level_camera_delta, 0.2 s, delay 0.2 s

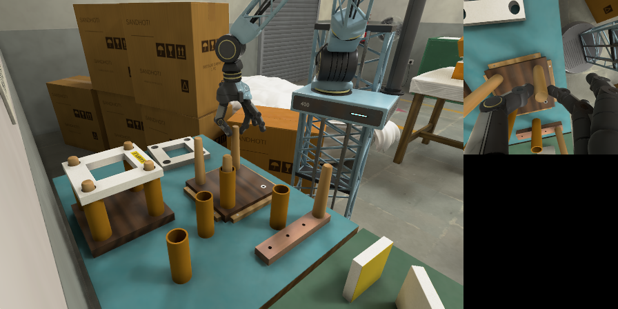R 13 378 902, 6 100 3, 92 -6 39, 23, tips 0 -25 175, 30 94 176, 0 21 178, -30 95 177. Base. Camera 1453, 0 47 88, 100 0 0

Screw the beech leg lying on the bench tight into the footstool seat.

R501500500500473500503t500498500i500500500m500501500r500501499 B500500500
